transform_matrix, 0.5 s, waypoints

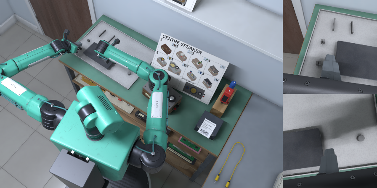R 602 225 96, 33 -7 -94, -20 -98 1, 0. L 630 482 92, 75 -15 -64, -21 -98 -1, 0. Base. Camera -238 -324 1506, 43 19 -88, 41 -91 1
right matrix: 0.924 -0.196 0.327 0.602 -0.181 -0.981 -0.075 0.225 0.336 0.010 -0.942 0.096; gripper: 0.000
left matrix: 0.627 -0.206 0.751 0.630 -0.140 -0.979 -0.151 0.482 0.766 -0.010 -0.642 0.092; gripper: 0.000
base: 0.000 0.000 0.000

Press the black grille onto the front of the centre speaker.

right matrix: 0.924 -0.196 0.327 0.616 -0.181 -0.981 -0.075 0.230 0.335 0.010 -0.942 0.044
left matrix: 0.627 -0.206 0.751 0.667 -0.140 -0.979 -0.151 0.471 0.766 -0.010 -0.642 0.046
